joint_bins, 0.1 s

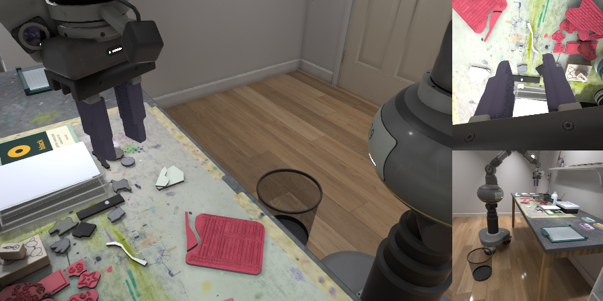R joints -30 42 2 84 -2 54 58, 511 297 998, 0 0 -100, 42 91 0, 34. Torso joints 153. Camera 319 594 1215, 18 -79 -58, -98 -21 -1

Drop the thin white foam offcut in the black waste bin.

128 127 128 129 128 128 128 91 121
